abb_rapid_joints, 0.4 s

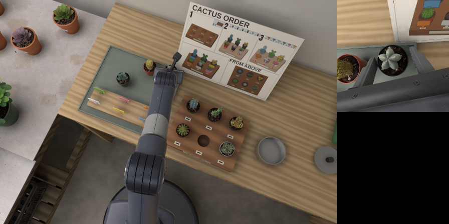R joints -3 44 66 0 36 0, 722 34 58, 56 3 -83, 5 -100 0, 66. Torso joints 393. Base. Camera 279 -49 1048, 26 6 -96, 21 -98 0
MoveAbsJ [-2.9,43.5,65.8,-0.1,36.3,-0.1], vmax, fine, tool0;
g_MoveTo 66.2;
Set_torso [392.5];
Set_base [0.0,0.0,0.0];

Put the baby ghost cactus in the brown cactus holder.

MoveAbsJ [-3.0,43.5,65.6,-0.2,36.6,0.1], vmax, fine, tool0;
g_MoveTo 52.2;
Set_base [-0.1,0.1,0.0];
